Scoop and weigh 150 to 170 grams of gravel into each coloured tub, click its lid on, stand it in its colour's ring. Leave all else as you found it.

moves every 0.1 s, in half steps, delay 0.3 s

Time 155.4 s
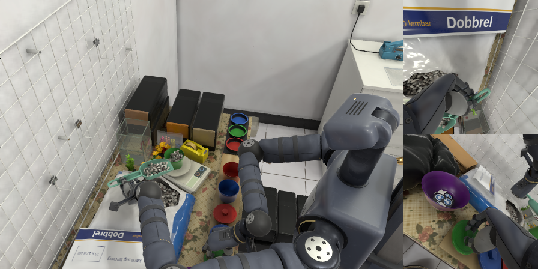C542 R519752379500600500400500510012t515533624i524559625m505562625r490540562l479539556e549709457 L436726435445510583497401510000t515462624i521447625m504449626r488450621l472451609e488683327

R501496503t501518494r500501497l500501498 Lt501472487i499513495r500504498l500503499
R499486502
R499468502t500513496i498493498m500492497l500501499
R497452501t500511497i499494499m500494498r500501499l500501499
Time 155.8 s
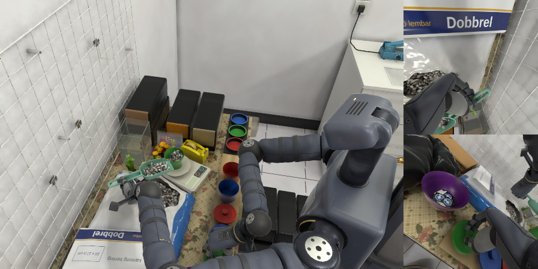C542 R519752379500600500400500510012t515534624i524559625m506562625r490540559l479540553e549709457 L436726435445510583497401510000t515462624i521447625m504449626r488450621l472451609e488683327

R492438509e489450507
R486432522t501511497i499495498r499501499l500501499e486416522
R482436548t501510497i499496498r499501499e496400552
R479446572t501509497m501495498r499502499e512410568
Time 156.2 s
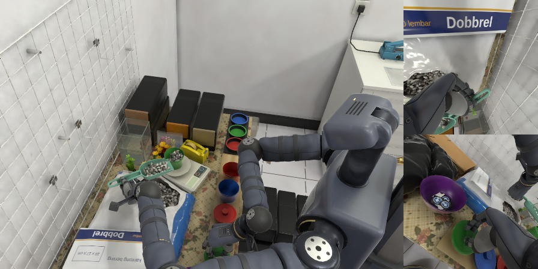C542 R518744379500600500400500510013t515532624i524559626m506563625r490541557l478541552e548704458 L436726435445510583497401510000t515462624i521448626m504449626r488450621l472452609e488683327

R477456594e528438588
R476464607t501511497m500494498r500501500
R477470613t501513496i499495498
R475472614m499493497
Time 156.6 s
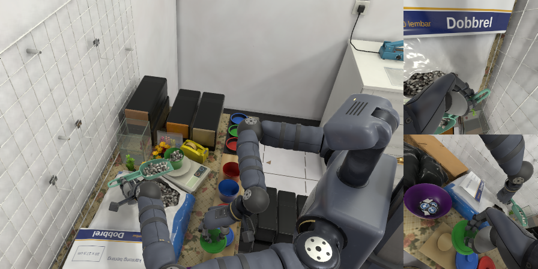C542 R514731391500600500400500510014t514532624i524559625m506563625r490543556l478542551e550686472 L436726435445510583497401510000t515462624i521448626m504449626r488450621l472452609e488682327

R473478613t502515495i499494498m500492497
R467484614t502516495i498493498m500491497e560510575
R465488614t502519493i498491497m500490496 Le500496500
R462492615t502520493m499489495 Li499513494r501505498l501504499
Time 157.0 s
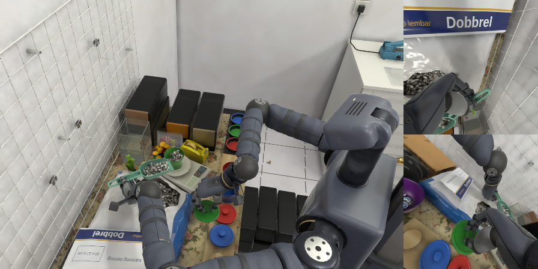C542 R509726412500600500400500510013t514532624i524559625m506563625r490543556l478542551e558684487 L436726436445510583497401510000t515462624i521448626m504449626r488450621l472452609e488683327

R460492614t502519493
R463496613m500490496
R460492614t502518494
R460492614 Li498512495
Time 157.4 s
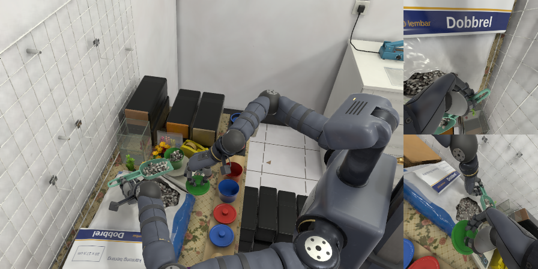C542 R500723440500600500400500510013t515533624i523559625m506562625r490543556l478542551e573685504 L436726435445510583497401510000t515462624i522448625m504449626r488450621l473452609e488682327

R460494607
R457496596
R453500572t502517495i499492498 Li499513494
R452504550
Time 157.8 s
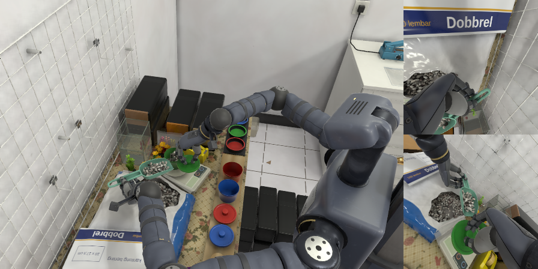C542 R491721464500600500400500510013t515533624i524559625m507562625r490543556l478542551e581686510 L436726435445510583497401510000t515462624i521447625m504449626r488451621l473452609e488682327

R458504530t502516495i499493498m499491496
R471504517t502515495i498494497
R483502508t502513496i498495498m499492497
Rt501512496m500493497
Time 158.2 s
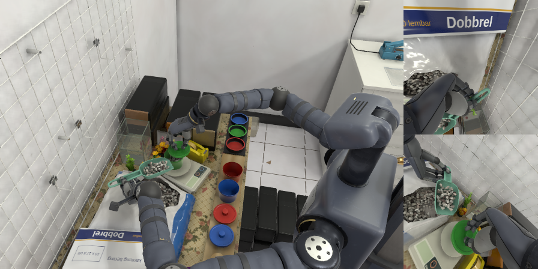C542 R481722478500600500400500510013t515533624i524559625m507562625r490543556l478542551e578687508 L436726435445510583497401510000t515462624i521447625m504449626r488451621l473453609e488682327

Rt501514496m500492497
Ri499493498
hold
hold
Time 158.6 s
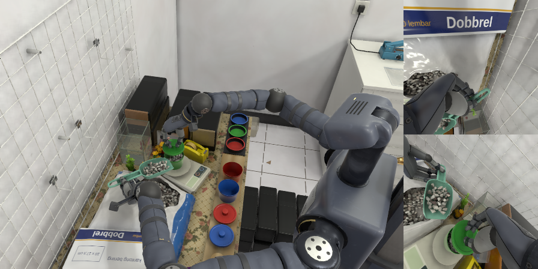C542 R478722480500600500400500510013t515532624i523559625m506562625r490543556l478542551e576687507 L436726435445510583497401510000t515462624i521447625m504449626r488451621l473453609e488682327

hold
hold
Rt501513496i499495498
hold
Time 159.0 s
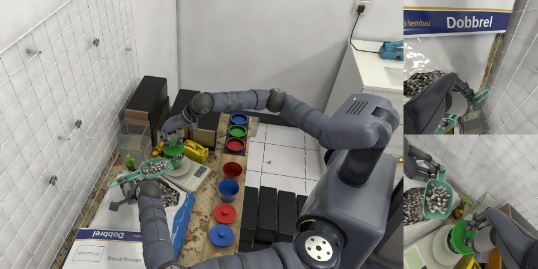C542 R478722480500600500400500510013t515532624i524559625m506562625r490543556l478542551e577687507 L436726435445510583497401510000t515462624i521447625m504449626r488451621l473453609e488682327

hold
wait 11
R500512500
R500524500
R500536500e502510501
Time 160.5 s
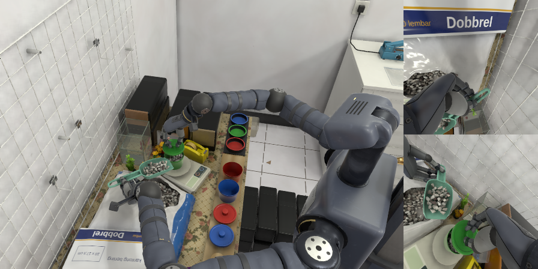C542 R478722480500600500400500510013t515532624i524559625m506562625r490543556l478542551e577687507 L436726435445510583497401510000t515462624i521447625m504449626r488451621l473453609e488682327

R500538500
R501536498
R501532498500502500500
R500530500
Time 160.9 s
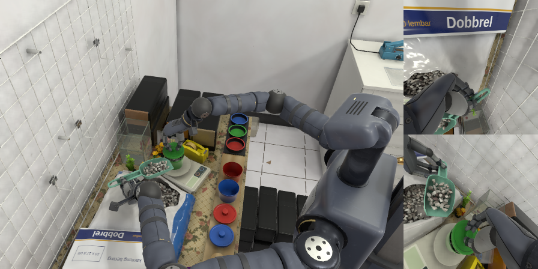C542 R478729480500600500400500510013t515532624i524559625m506562625r490543556l478542551e577690507 L436727435445510583497401510000t515462624i521447625m504449626r488451621l473453609e488682327

R502534501
R502542501t502513496i499493498m500490496 Lt500473488l501504498
R501550503t502515495m500491496
R501552503t502516495i498491497m500489496
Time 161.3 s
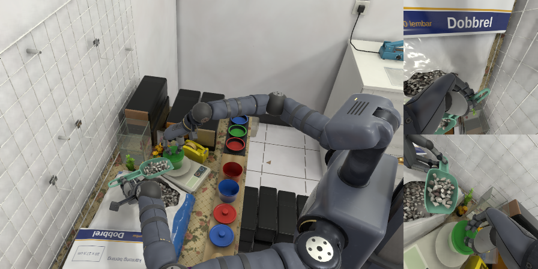C542 R478732479499600500401499511013t514533624i524560625m506563626r490543556l478542551e577691507 L437726435445509583498401510000t515462624i521447625m504449626r488451621l473453609e488682327

Rt502518494i498490496m499489495
R499552502t503519494i498489496m499487495
R499542502t503521493
R499532502t503524491i498490496m500488495
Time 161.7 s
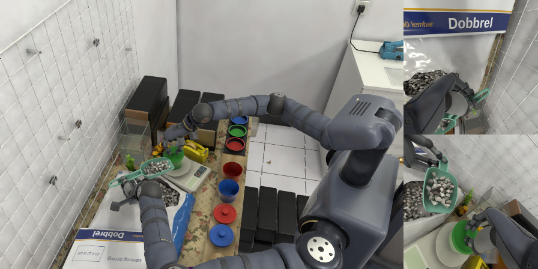C542 R478733479499600500401499511012t514533623i524558625m506562625r490543556l478542551e577693507 L437726435445509583498400510000t515462624i521447625m504449626r488451621l473453609e488682327

R499520502
R499504502
R499484502
R499466502
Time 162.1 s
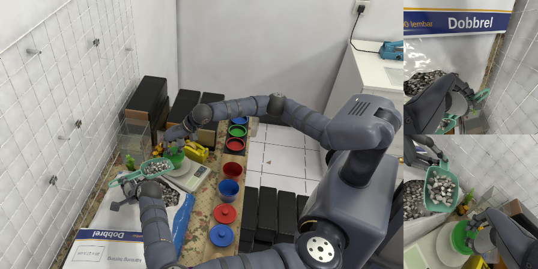C542 R478733479499600500401499511012t514533623i524558624m506562625r490543556l478542551e577693507 L437726435445509583498401510000t515462624i521447625m504449626r488451621l473453609e488682327

R500456500t503522492i498491497
R503466499t502518494i498493498m500490496
R501482498t502513496i498495498m500492497
Rm500493497
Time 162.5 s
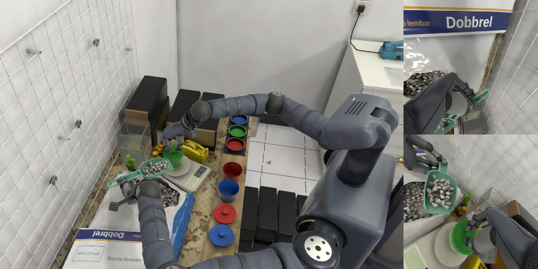C542 R478728480500600500401500511012t514533624i524558625m506562625r490543556l478542551e577690507 L436726435445510583497401510000t515462624i521447625m504449626r488451621l473453609e488682327

Rt501512497i499495498
hold
Rt501513496 Li499512495l500503498
hold
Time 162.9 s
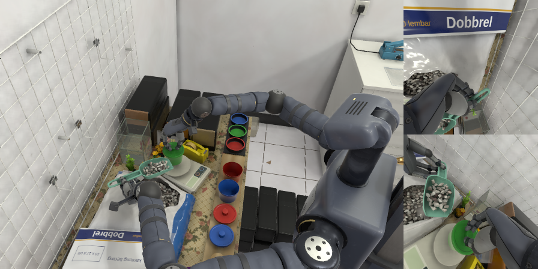C542 R478726480500600500401500511013t515532624i523559625m506563625r490543556l478542551e577689507 L436726435445510583497401510000t515462624i521447625m504449626r488451621l473453609e488682327

hold
hold
hold
hold
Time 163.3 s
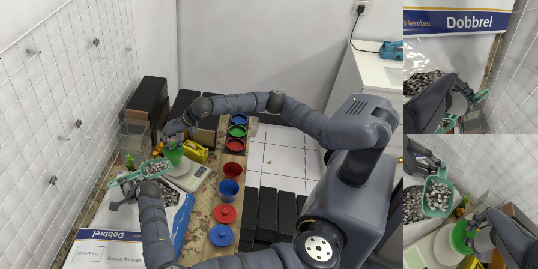C542 R478726480500600500401500511013t515533624i524559625m506563625r490543556l478542551e577689507 L436726435445510583497401510000t515462624i520447625m504449626r488451621l473453608e488682327

hold
R513492498e507488507
R528484496
R552474492500502500500
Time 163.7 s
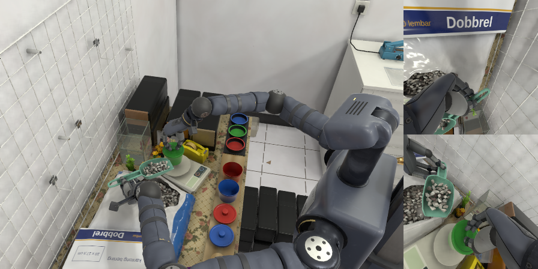C542 R478726480500600500401500511013t515533624i524559625m506563625r490543556l478542551e577689507 L436726435445510583497401510000t515462624i520447625m504449626r488451621l473453608e488682327

R577472489500506500500t501515495i499494498m499492496
R600476491500508500500t502517494i498493498m499491496
R614484495500510500500m499490496
R620492499499512497500t502518494i498492497m500490496 Li500513494m501507496l499503499
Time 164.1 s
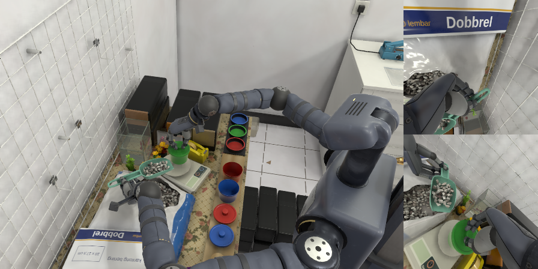C542 R488722478500600500401500513013t515533624i524559625m506563625r490543556l478542551e584687512 L436726435445510583497401510000t515462624i520447625m504449626r488451621l473453608e488682327

R622496505499512497500e592488533
R617496520499514497500e600490529 Le499498502
R612498536501516498500e608494522 Li498510496
R602500556499518497500
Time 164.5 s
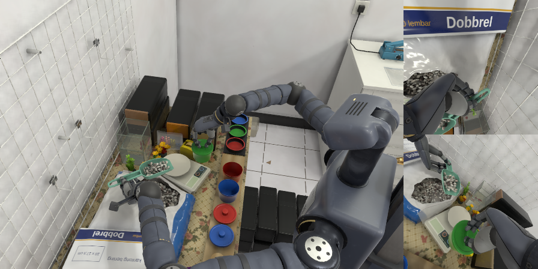C542 R510720478499600500402499520012t515533624i523559625m506563625r490543556l478542551e597687518 L436726436445510583497401510000t515462624i522447625m504449626r488451621l473452608e488682327

R589502574499518497500
R569502590498518499500
R554502599500516500500 Li499512495
R542502611501516498500t501514495i499494498m500491497
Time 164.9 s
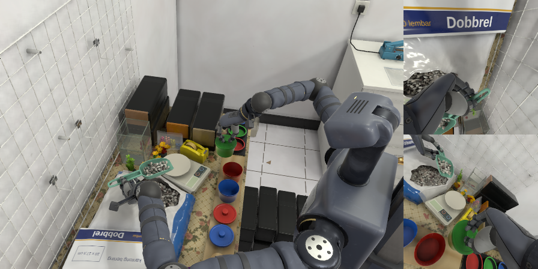C542 R532720487500600500405500531012t515533624i524559625m506563625r490543556l478542551e620685523 L436726435445510583497401510000t515462624i522447625m504449626r488451621l473452608e488682327

R532502616501514498500t501512496i499495498m500492497
R526504617500514500500t501514495i499494498
R525508612500514500500t501516495i499493498m500491496
R523520599500510500500t501518494m500490496
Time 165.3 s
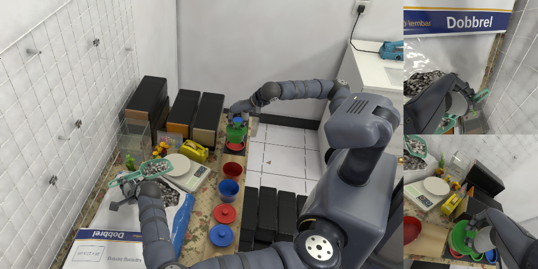C542 R544720513500600500410500544013t515533624i524559625m506563625r490543556l478542551e643685522 L436726435445510583497401510000t515462624i522447625m504449626r488451621l473452608e488682327

R520534583500508500500
R514550558t501517494i498493497
R508560533503502499500
R505560515t501516495
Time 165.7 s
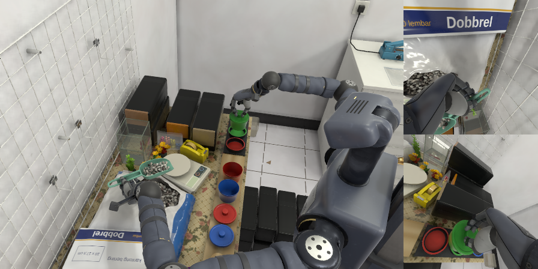C542 R548724532500600499413501550012t514533624i524558625m506563626r490543556l478542551e649685520 L436726435445510583497401510000t515462624i522447625m504449626r488451621l473452608e488682327

R501552506
R502542501
R500530500 Ll500504498
R500518500
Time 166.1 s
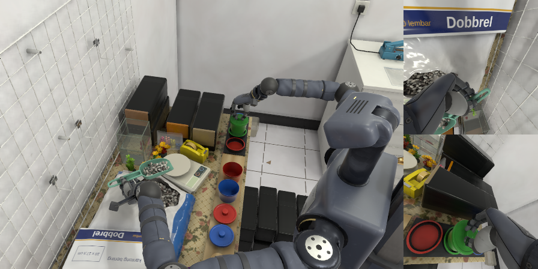C542 R549736539501600500414501551012t514533624i524558625m506563626r490543556l478542551e650687520 L436726436445510583497401510000t515462624i522447625m504449626r488451621l473452608e488682327

R499510497
R501506498
hold
hold
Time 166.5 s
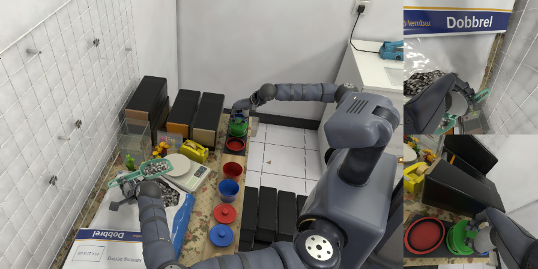C542 R549742539500600500414500551012t514533624i524558625m506563626r490543556l478542551e650688520 L436726435445510583497401510000t515462624i522447625m504449626r488451621l473452608e488682327

Rt502515495i499495498m500492496
Rt501507498i499498499m500496498
Rt500499500i500501500m500501500
Rt500498500i500501500m500502500
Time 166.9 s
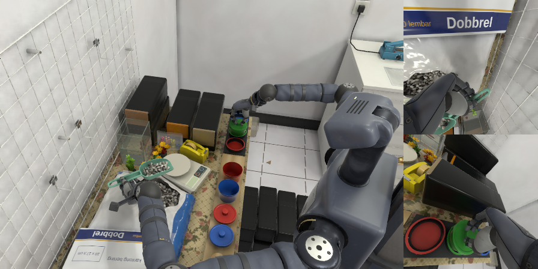C542 R549742539500600500414500551012t514533624i524558625m506563625r490543556l478542551e650688520 L436726435445510583497401510000t515462624i522447625m504449626r488451621l473452608e488682327

Rt500497500i500502500m500503500
Rt499496500i500504500m500504500
Rt499489500i500511500m500509500r500499502l500499501
Rt500488500i500513500m500510500r500500504l501498505
Rt500488500i500508500m500509500r500499504l500499504
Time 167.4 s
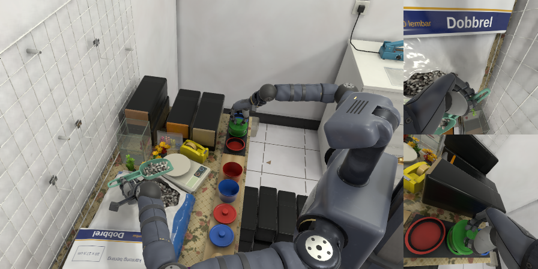C542 R549742539500600500414500551017t515531624i524561625m506565625r490543556l478542551e650688520 L436726435445510583497401510000t515462624i522447625m504449626r488451621l473452608e488682327

Rt501492500i500504500m500506500r500497505l501498504
Rt501495501i499503501r500498506l501499505
R501496498t501504500i499501500m500500501
R501486498500498500500t501511499i499498500m500496500r500500501l500500501
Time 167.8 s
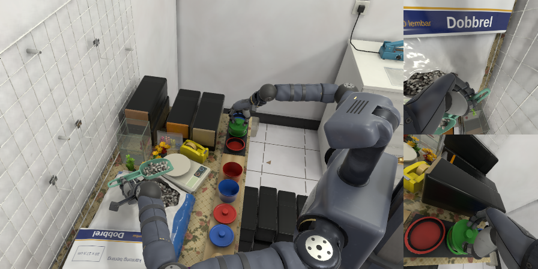C542 R549742539500600500414500551040t515519624i524572625m506576625r490541561l478540555e650688520 L436726435445510583497401510000t515462624i522447625m504449626r488451621l473452608e488682327

R502470497500496500500t501515498i500495499m500493499r500500497l500500497 Lt501473488r501505497l501504499
R504456490500494500500r500500498l501500498
R500456474500494500500t500501501i500502501m500502500
R498466454500492500500t499480504i501518503m500517502r500500502l501500502
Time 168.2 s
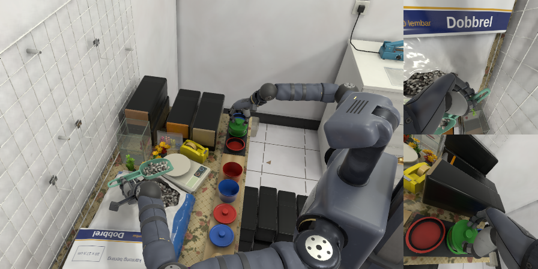C542 R550740539501600500413500550030t516527623i523571625m506573625r490540564l479539558e651688520 L436727436445510583497401510000t516462624i522447625m504449626r488451621l473452608e488682327

R494476437500490500500t499465503i500530502m500528502l500500502
R492484425500490500500t500468500m500527500r500500502
R489490418500490500500t500478497i500515497r500500502l500500501
R489492418500488500500l500500501
